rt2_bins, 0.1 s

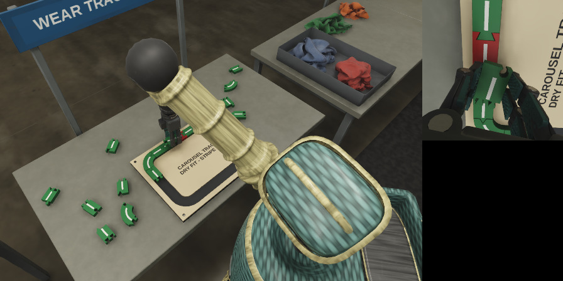R 504 -544 72, 1 0 -100, -61 79 0, 43. Base. Camera 221 263 1090, 9 -62 -78, -99 -14 0

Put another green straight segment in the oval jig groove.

0 108 119 128 128 128 103 178 128 128 128
